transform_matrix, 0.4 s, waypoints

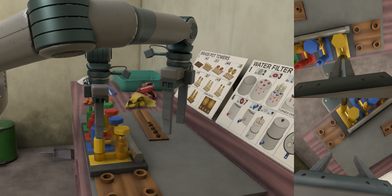R 636 -382 1018, 0 1 -100, 70 71 0, 90. L 443 -234 948, 0 0 -100, -5 -100 0, 13. Base. Camera 344 -1045 1277, 29 92 -25, 96 -29 4
right matrix: -0.710 0.704 -0.004 0.636 0.704 0.710 0.005 -0.382 0.006 0.001 -1.000 1.018; gripper: 0.090
left matrix: 0.999 -0.052 -0.002 0.443 -0.052 -0.999 0.000 -0.234 -0.002 0.000 -1.000 0.948; gripper: 0.013
base: 0.000 0.000 0.000

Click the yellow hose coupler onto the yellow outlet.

right matrix: -0.710 0.705 -0.004 0.635 0.705 0.710 0.005 -0.382 0.006 0.001 -1.000 1.019
left matrix: 0.999 -0.051 -0.001 0.443 -0.051 -0.999 -0.001 -0.234 -0.001 0.001 -1.000 0.933; gripper: 0.000
